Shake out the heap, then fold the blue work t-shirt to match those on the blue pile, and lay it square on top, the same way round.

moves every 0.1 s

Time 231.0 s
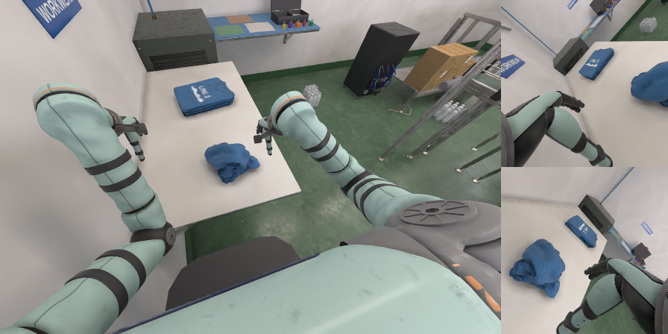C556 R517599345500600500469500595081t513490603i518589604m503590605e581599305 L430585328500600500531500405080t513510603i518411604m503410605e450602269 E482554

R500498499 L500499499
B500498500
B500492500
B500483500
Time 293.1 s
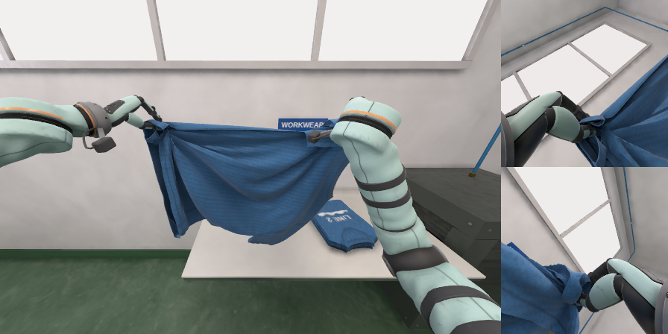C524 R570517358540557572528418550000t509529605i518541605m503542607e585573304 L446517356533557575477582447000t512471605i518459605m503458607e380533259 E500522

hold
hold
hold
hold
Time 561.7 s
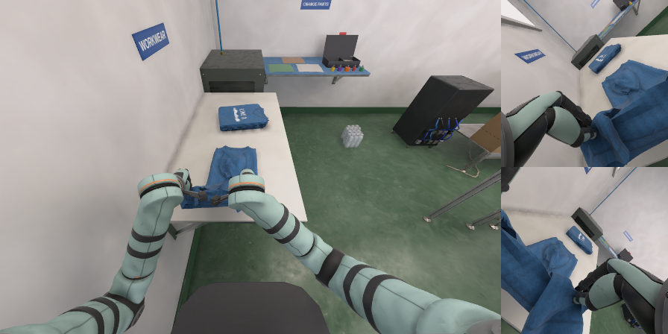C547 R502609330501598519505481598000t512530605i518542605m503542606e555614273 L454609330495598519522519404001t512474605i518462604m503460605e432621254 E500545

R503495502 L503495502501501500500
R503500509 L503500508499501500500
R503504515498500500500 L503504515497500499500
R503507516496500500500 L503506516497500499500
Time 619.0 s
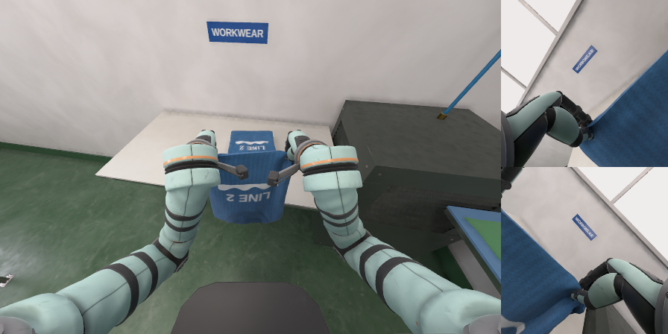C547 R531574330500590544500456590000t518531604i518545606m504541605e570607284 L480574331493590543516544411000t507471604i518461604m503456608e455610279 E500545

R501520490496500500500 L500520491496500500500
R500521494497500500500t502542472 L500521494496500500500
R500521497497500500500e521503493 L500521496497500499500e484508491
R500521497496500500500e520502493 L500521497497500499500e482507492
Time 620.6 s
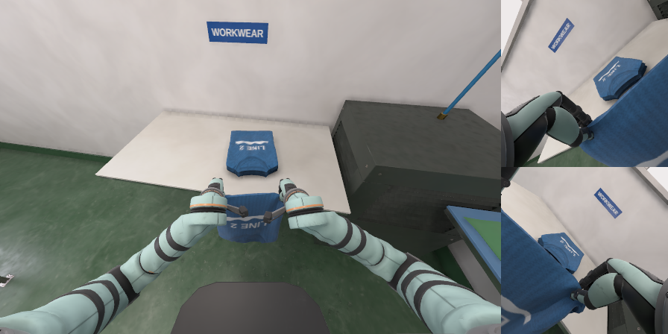C547 R532616327501597525501475597000t519531604i518545606m504541605e595610269 L480616327495597525517525405000t507471604i518462604m503456608e428617264 E500545

R500523500497500500500 L500522501498500499500
R500522501i497470482 L500522501498500499500
R500522501498500500500 L500522501497501499500
R501522501497500501500 L499522501497500499500
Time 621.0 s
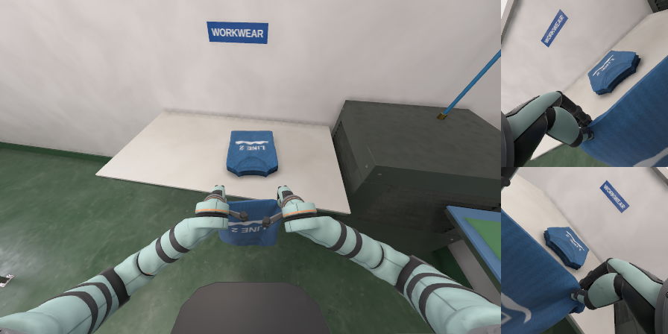C547 R532626327501597522501478597000t519531605i518545606m504541605e598610267 L480626327496598522517522404000t507471604i518462604m503456608e424616262 E500545

R500522501497500501500i497470481e505497500 L499522501497500499500
R500521502498500500500 L500521502
R500521503498499500500 L500520503498500500500e493496503
R500522504498499500500 L500521504498500500500e494496505
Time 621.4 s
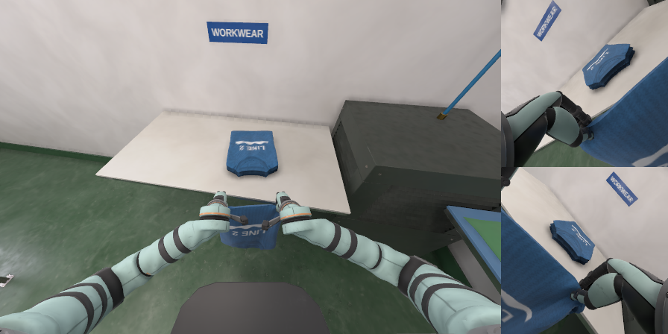C547 R532638329501598518500482598000t519531605i518544606m504541604e599609267 L480638329497598518517518403000t507471604i518462604m503456608e422616263 E500545

R501522505498500500500 L500523505498500499500
R500523508 L499524508
R500522511499500501500 L499522511499501499500
R501519513499500501500 L500519513499501500500
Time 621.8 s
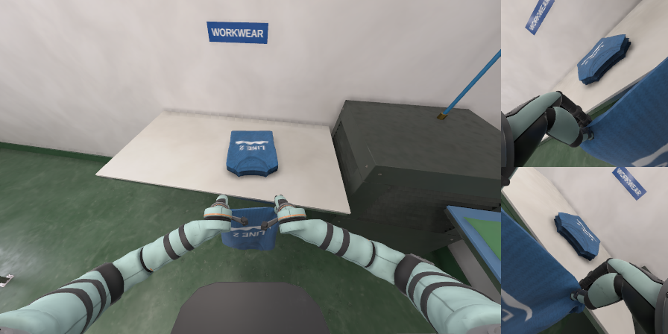C547 R532649332501599516500484599000t519531605i518544606m504540604e598609268 L480649333497599515517516403000t507471604i518462604m503456608e421614265 E500545

R500515514499500500500 L500515514499500500500
R500509515499500500500e496495512 L500509515499500499500e502494513
R500505516e496494513 L500504517
R500501519e495494513 L500502519
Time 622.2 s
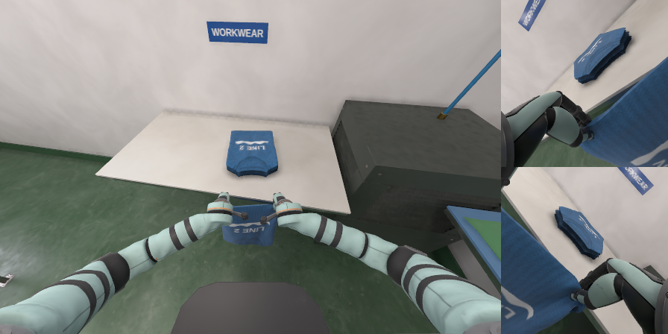C547 R532654339500599514500486599000t519531605i518544606m504540604e596607273 L480654340498599514517514402000t507471604i518462604m503456608e422612270 E500545

R500500522e494493514 L500500521
R501500524 L500499524500500500500
R501499525 L500499525
R500499525 L500499524
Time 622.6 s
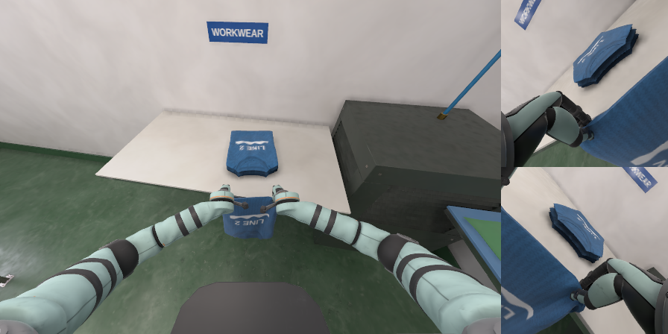C547 R532655350500599514500486599000t519531605i518544606m504540604e593604279 L480655351497599514517514402000t507471604i518462604m503456608e425609276 E500545

R500498524 L500498524
R500497522 L500497523
R500495521 L500495521
R501492521e492489515 L500493520t512456473e507488516
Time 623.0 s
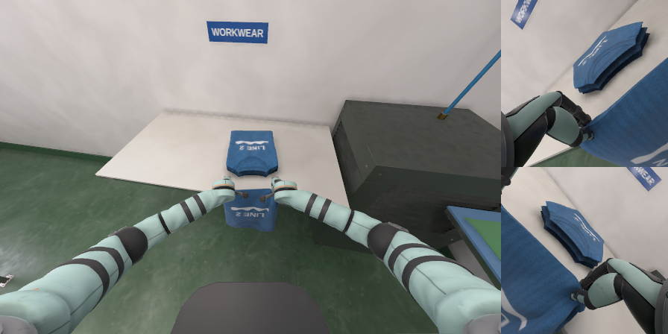C547 R532655359500599514500486599000t519531605i518544606m504540604e589601284 L480655360498599513517514402000t507471604i518462604m503456608e430605283 E500545

R501490521e492488516 L500490521
R500488521e491488514 L500488521
R500487521e491489513 L500486520
R500484520e491488513 L500485520
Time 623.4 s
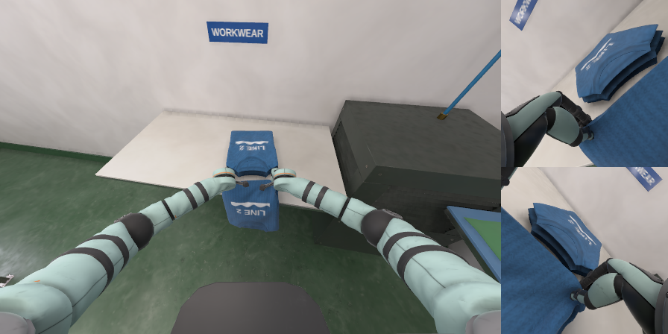C547 R532651371500599514500486599000t519531605i518544606m504540604e585596291 L480651371498599513517514402000t507471604i518462604m503456608e433599289 E500545

R500483519e492488513 L500484519
R500485515 L500485515m503522486
R501489510 L499489510
R500493505 L499493505
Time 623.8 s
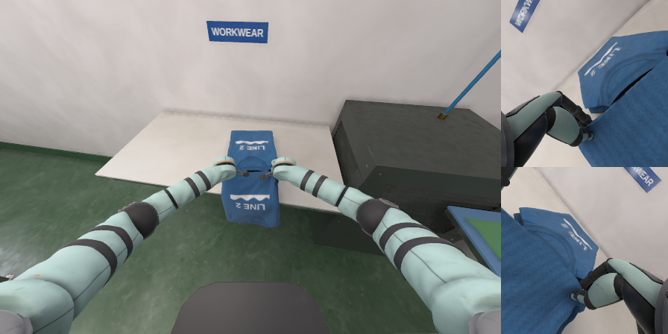C547 R532645378500599514500486599000t519531605i518544606m504540604e583592295 L480646378497599513517514402000t507471604i518462604m503456608e436595293 E500545

R500497500 L500496500
Li495527481
hold
hold
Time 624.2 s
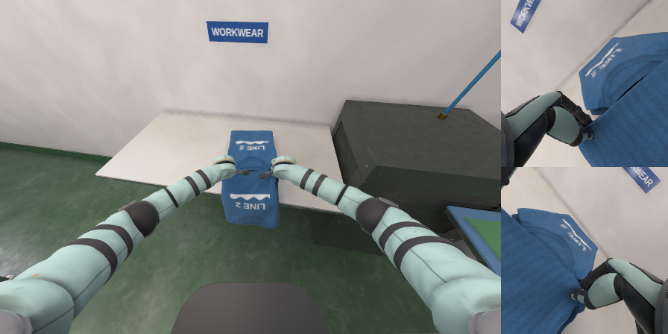C547 R532645378500599514500486599000t519531605i518544606m504540604e583591295 L480645378498599514517514402000t507471604i518462604m502456608e436594294 E500545

hold
hold
R501499500
hold
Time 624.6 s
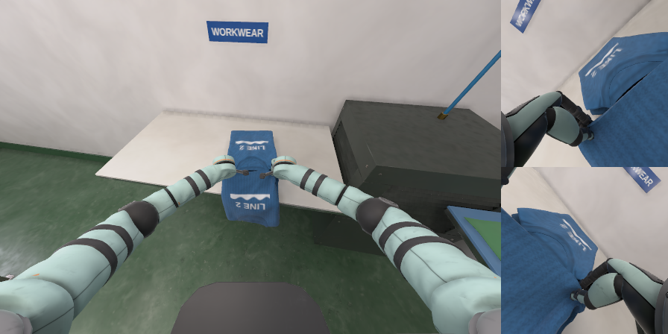C547 R532645378500599514500486599000t519531605i518544606m504540604e582591295 L480645378498599514517514402000t507471604i518462604m502456608e436594294 E500545

R500498499
hold
hold
hold
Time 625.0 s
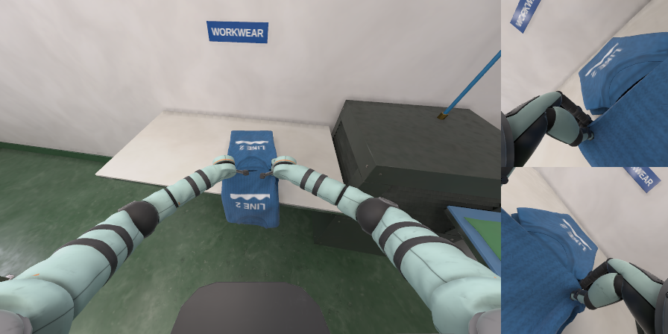C547 R532645378500599514500486599000t519531605i518544606m504540604e582591295 L480645378498599514517514402000t507471604i518462604m502456608e436594294 E500545

hold
hold
hold
hold
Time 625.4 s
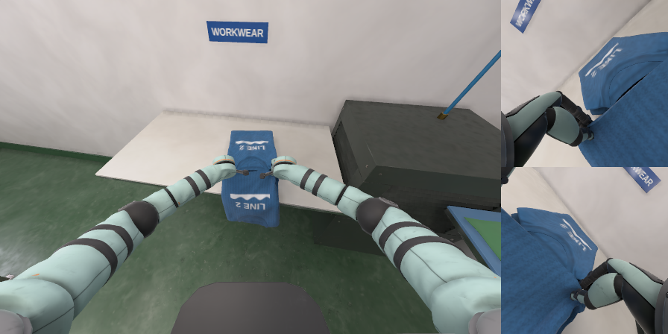C547 R532645378500599514500486599000t519531605i518544606m504540604e582591295 L480645378498599514517514402000t507471604i518462604m502456608e436594294 E500545

hold
B501499500
hold
B502500500
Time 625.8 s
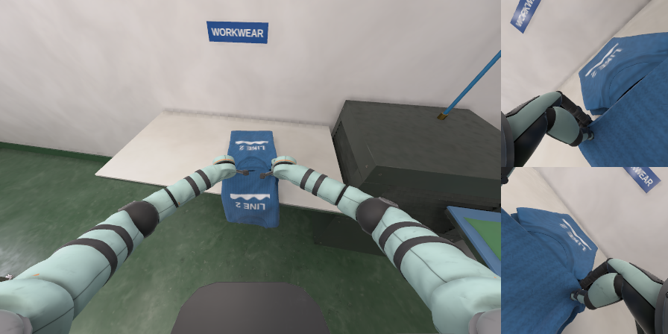C547 R532645378500599514500486599000t519531605i518544606m504540604e583591295 L480645378498599514517514402000t507471604i518462604m502456608e436594294 E500545

B504500500
B505500500
B506500500
B507500500
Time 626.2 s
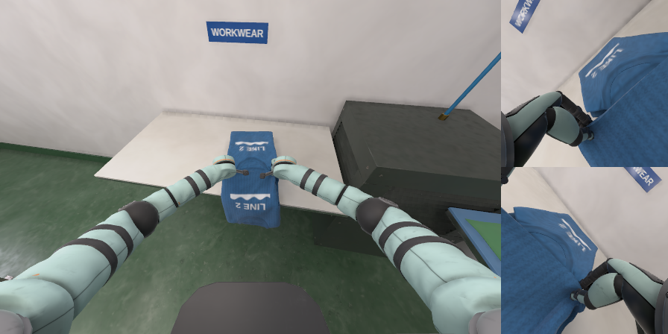C547 R532645378500599514500486599000t519531605i518544606m504540604e582591296 L480645379498599514517514402000t507471604i518462604m502456608e436594294 E500545

B507500500
B508500500
B509500500
B510500500
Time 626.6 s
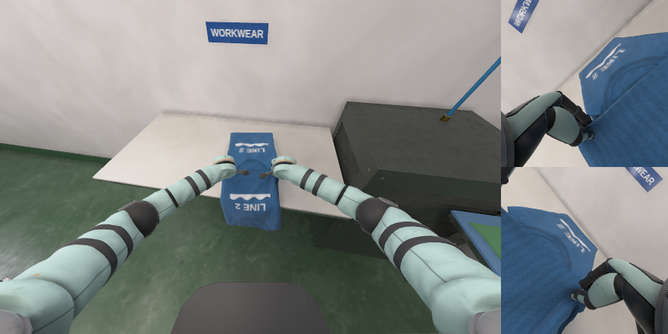C547 R532645378500599514500486599000t519531605i518544606m504540604e582591295 L480645378498599514517514402000t507471604i518462604m502456608e436594294 E500545

B510500500
B511500500
B512500500
B513500500
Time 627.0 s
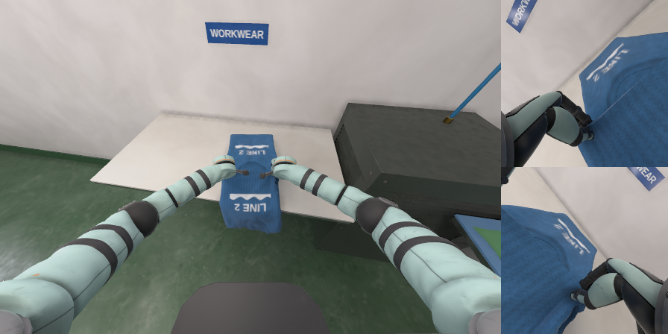C547 R532645378500599514500486599000t519531605i518544606m504540604e582591295 L480645378498599514517514402000t507471604i518462604m502456608e436594294 E500545

B514500500
B514499500
B514499500
B515500500
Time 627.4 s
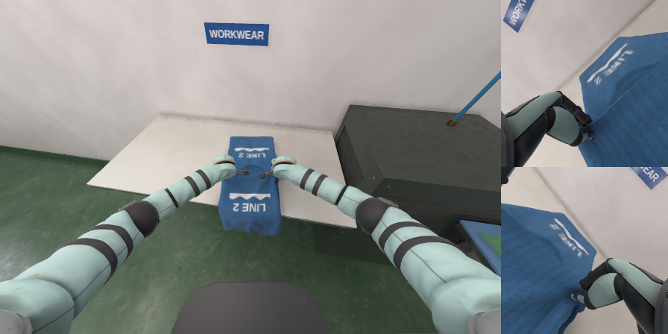C547 R532645378500599514500486599000t519531605i518544606m504540604e582591295 L480645378498599514517514402000t507471604i518462604m502456608e436594294 E500545

B516500500
B516500500
B516500500
B516500500
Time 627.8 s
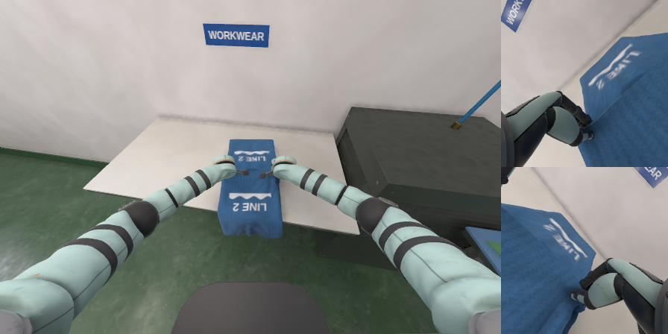C547 R532645378500599514500486599000t519531605i518544606m504540604e583591295 L480645378498599514517514402000t507471604i518462604m502456608e436594294 E500545

B516500500
B517500500
B517500500
B517499500
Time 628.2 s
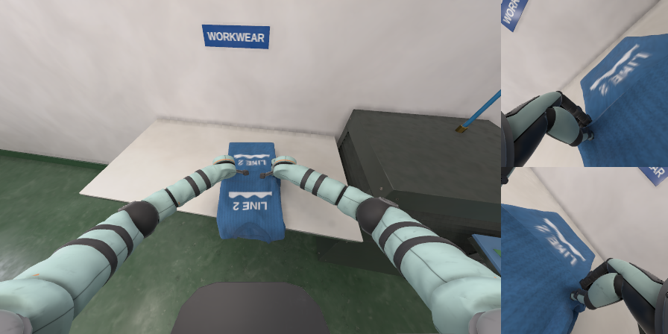C547 R532645378500599514500486599000t519531605i518544606m504540604e582591295 L480645378498599514517514402000t507471604i518462604m502456608e436594294 E500545

B517499500
B517500500
B517500500
B516500500
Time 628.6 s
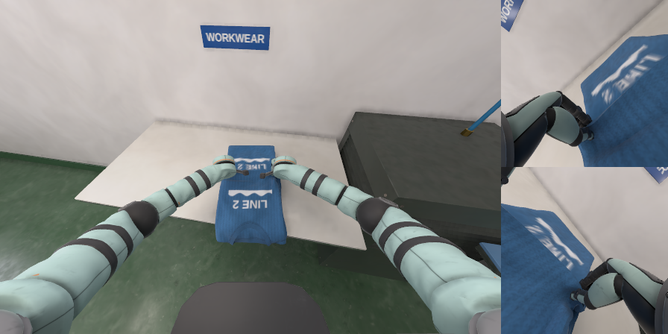C547 R532645378500599514500486599000t519531605i518544606m504540604e582591296 L480645378497599514517514402000t507471604i518462604m502456608e436594295 E500545

B516500500
B516500499
B516500499
B515500500
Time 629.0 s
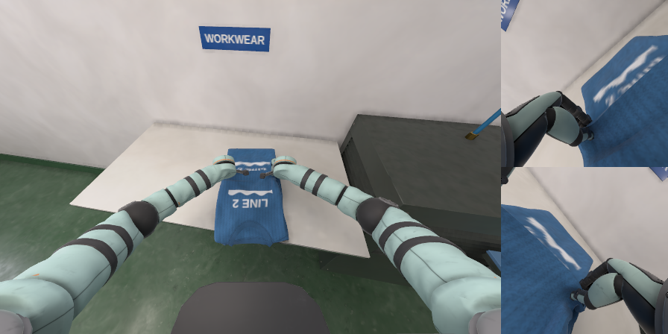C547 R532645378500599514500486599000t519531605i518544606m504540604e582591295 L480645378498599514517514402000t507471604i518462604m502456608e436594294 E500545

B515500500
B515499500
B514499500
B513500500
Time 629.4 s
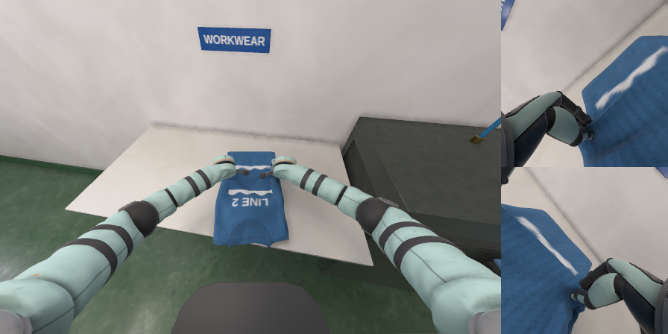C547 R532645378500599514500486599000t519531605i518544606m504540604e583591295 L480645378498599514517514402000t507471604i518462604m502456608e436594294 E500545

B512500500
B512500500
B512500500
B511500500
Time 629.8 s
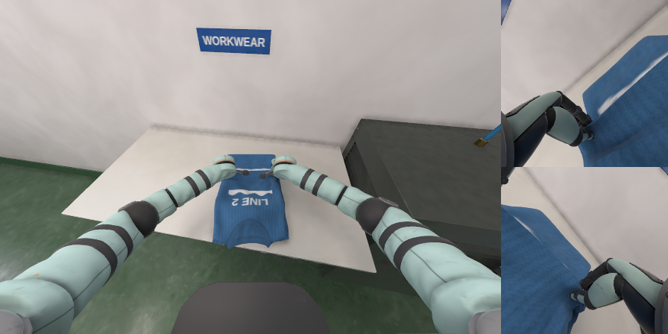C547 R532645378500599514500486599000t519531605i518544606m504540604e583591295 L480645378498599514517514402000t507471604i518462604m502456608e436594294 E500545

B509500500
B509500500
B508500500
B507500500
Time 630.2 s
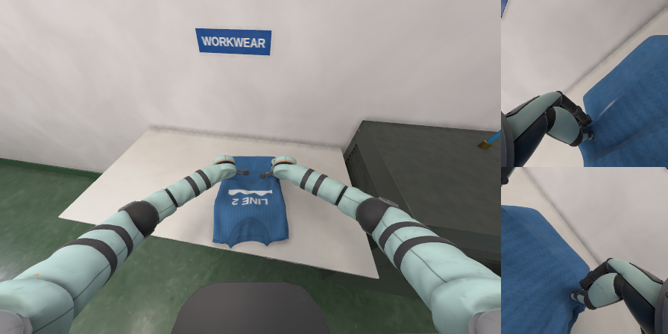C547 R532645378500599514500486599000t519531605i518544606m504540604e582591295 L480645378498599514517514402000t507471604i518462604m502456608e436594293 E500545

B506500500
B506500500
B505500500
B503500500
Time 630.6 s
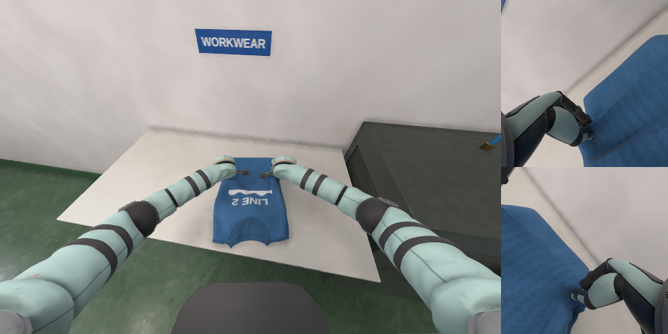C547 R532645378500599514500486599000t519531605i518544606m504540604e582591295 L480645378498599514517514402000t507471604i518462604m502456608e436594294 E500545

B502500500
B502500500
hold
hold
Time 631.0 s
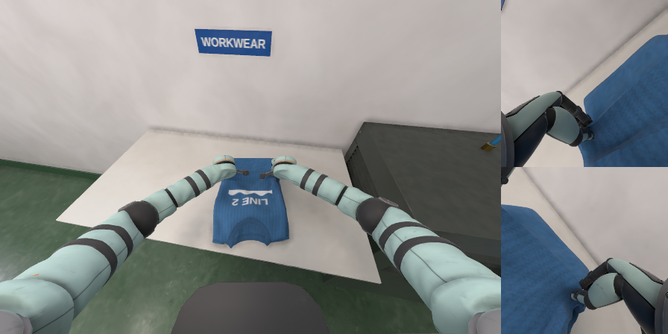C547 R532645378500599514500486599000t519531605i518544606m504540604e583591295 L480645378498599514517514402000t507471604i518462604m502456608e436594294 E500545

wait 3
R500498499 L500498499
Re501504502 Le499504502
R500497499e503507503 L500497499e497508502
Re504509503 Le497510503
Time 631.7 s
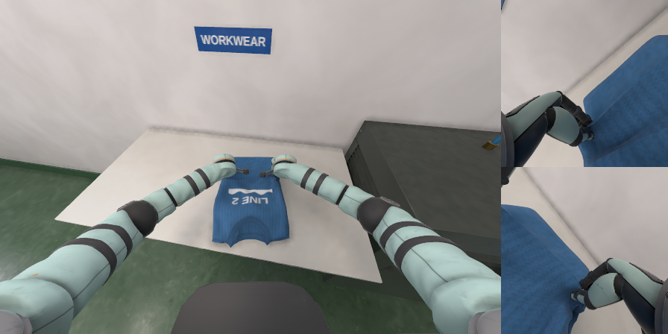C547 R532643378500599514500486599000t519531605i518544606m504540604e583591295 L480643378498599514517514402000t507471604i518462604m502456608e435594294 E500545

Re504509504 Le496510503
Re504511504 Le496513504
Re505513505 Le496515504
Re506514506 Le496516505
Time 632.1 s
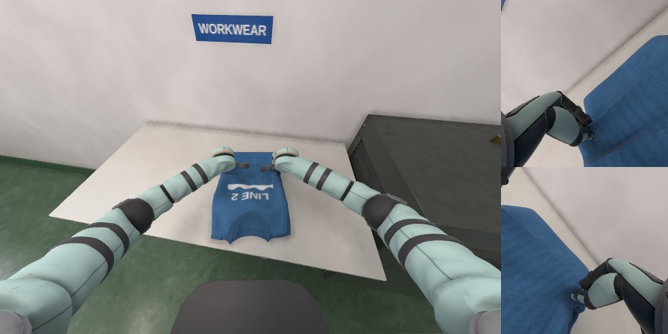C548 R532637376500599514500486599000t519531605i518544606m504540604e586590295 L480637376498599514517514402000t507471604i518462604m502456608e433594293 E500545

Re505515506 Le496518506
Re505516507 Le496518506
Re505516507 Le497518507
Re504516507 Le497519507
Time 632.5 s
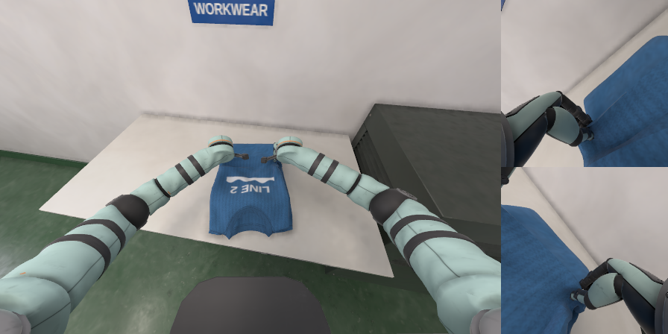C550 R532626372500599514500486599000t519531605i518544606m504540604e589587293 L480626372498599514517514402000t507471604i518462604m502456608e431592291 E500545

R500497499e504516508 Le498519507
Re503516508 Le499519508
Re503516508 Le499519508
Re503516509 Le500519509
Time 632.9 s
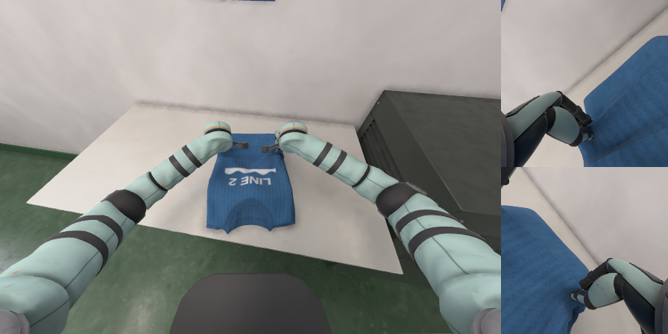C552 R532616368500599514500486599000t519531605i518544606m504540604e591584292 L480616368498599514517514402000t507471604i518462604m502456608e430590290 E500545

Re502516510 Le500519509
R500499499e502516509 Le501518509
R500499499e501513508 Le501516508
Re501511507 L500499499e502513507
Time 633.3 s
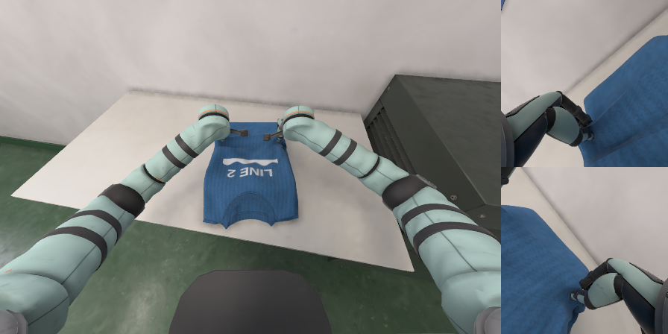C554 R532606363500599514500486599000t519531605i518544606m504540604e592581291 L480606363498599514517514402000t507471604i518462604m502456608e430589289 E500545

R500499499e500509506 Le502511506
Re499507505 Le501508505
L499500499
R500500499
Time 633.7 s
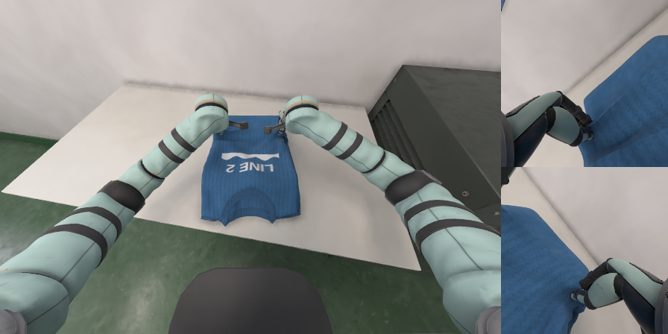C555 R532601360500599514500486599000t519531605i518544606m504540604e593579290 L480601360498599514517514402000t507471604i518462604m502456608e430588288 E500545

hold
L500500498
R500499499
hold
hold
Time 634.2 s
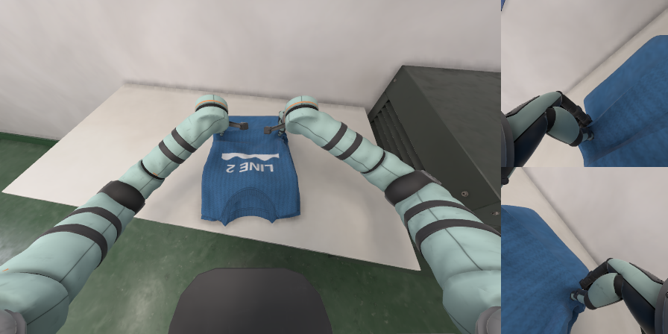C555 R532602360500599514500486599000t519531605i518544606m504540604e593579290 L480601361498599514517514402000t507471604i518462604m502456608e430588288 E500545

R500500502 L500499502
R500500506499500500500 L500499505499500500500
R500499510498500500500 L499500509498500500500
R499499513498500500500 L499500513498500499500
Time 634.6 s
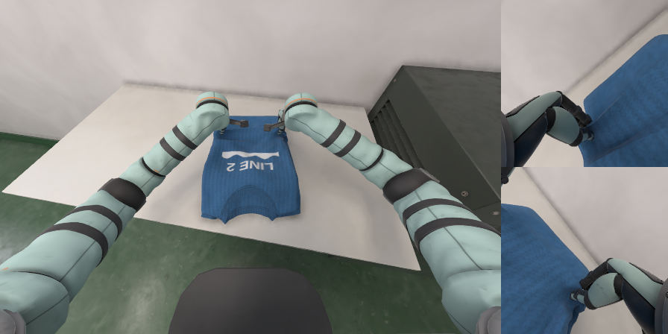C555 R532602363500599513500487599000t519531605i518544606m504540604e591578292 L480601363497599513517513402000t507471604i518462604m502456608e431586290 E500545

R499500514498500500500 L500500514498500499500
R500500513498500500500 L500500513498500500500
R500499513498500500500 L500500513498500500500
R500499513498500500500 L500499513498500499500
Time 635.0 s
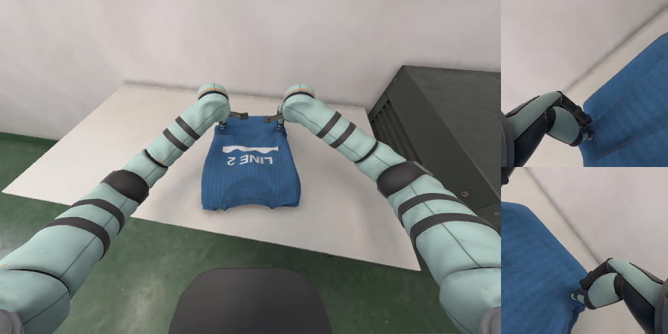C555 R532602370501600509500491600000t519531605i518544606m504540604e587576294 L480602370498600508517508402000t507471604i518462604m502456608e434582293 E500545

R500499514 L499499513
R500500514499500500500 L499499514499500499500
R500500513498500500500 L499500514499500500500
R500500513 L500500513499500500500i495526481
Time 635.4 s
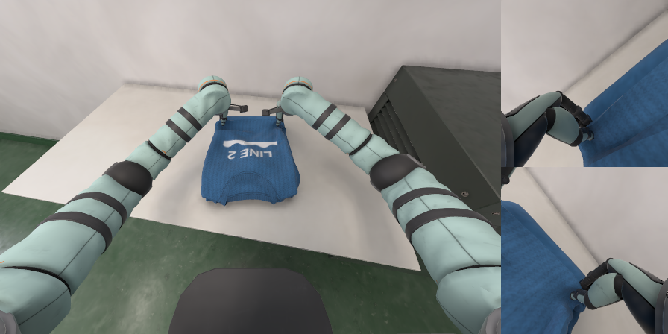C555 R532603375501600506500494600000t519531605i518544606m504540604e583573297 L480603375499600506518506402000t507471604i518462604m502456608e437578295 E500545

R500499514499500501500 L500499513499500499500
R500499513499500501500 L500500513499500499500
R500499513499500500500 L500499513499500500500
R500500513499500500500 L500499512499500500500
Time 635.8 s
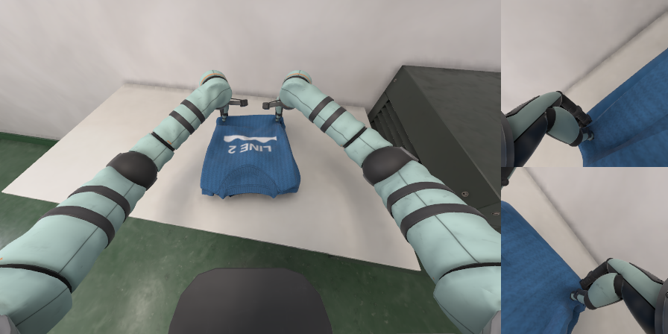C555 R532603382500600503500497600000t519531605i518544606m504540604e578570299 L480603383499600503518503402000t507471604i518462604m502456608e441573298 E500545

R500499510499500500500 L500500510499500500500
R500499506 L499499507499500500500
R500499503
hold
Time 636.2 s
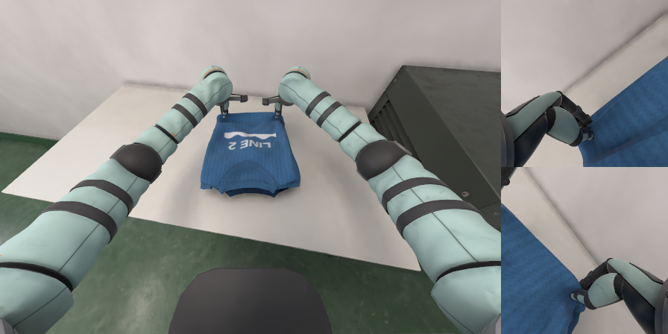C555 R532604386500600501500499600000t519531605i518544606m504540604e574567300 L480603386500600501518501402000t507471604i518462604m502456608e445570299 E500545

hold
hold
L500499499
R501499499 L500499500
R501499501 L500499501
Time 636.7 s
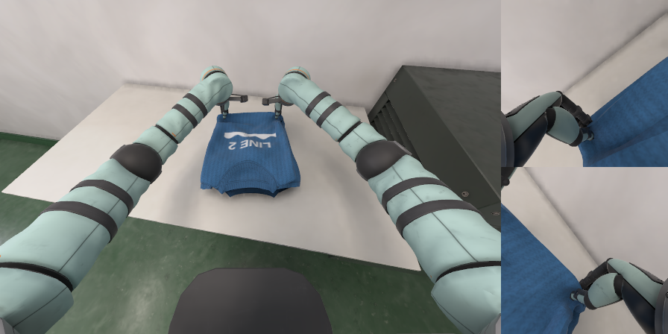C555 R532604386500600502500498600000t519531605i518544606m504540604e574567300 L480604386500600501518501402000t507471604i518462604m502456608e445570299 E500545

R501499503 L500499502
R501499504499501500500 L501499503500501499500
R501499504 L501499504499501499500
R500499503499500500500 L500500503
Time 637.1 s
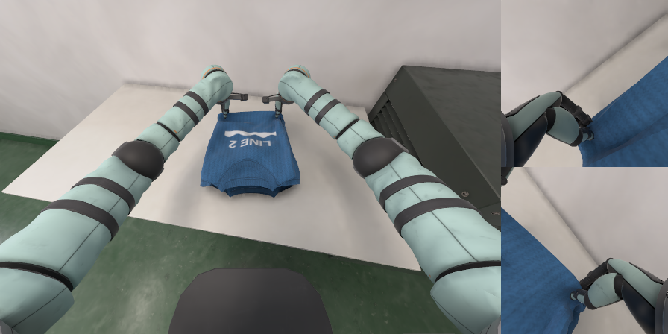C555 R532604388500600501500499600000t519531605i518544606m504540604e572566301 L481604388500600501517501401000t507471604i518462604m502456608e447567300 E500545

R501501502 L500501502
R501502502 L500501502
R500502502 L500502501
R500502501 L500503500e503499502
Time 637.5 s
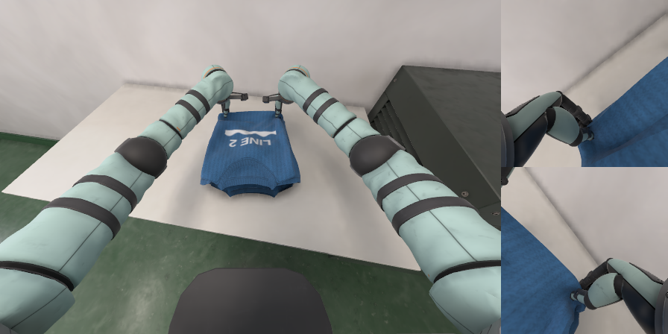C555 R532605390500600500500500600000t519531605i518544606m504540604e569565302 L481605390500600500517500401000t507471604i518462604m502456608e449566301 E500545

R500502499 Le503500502
hold
L500500499
hold
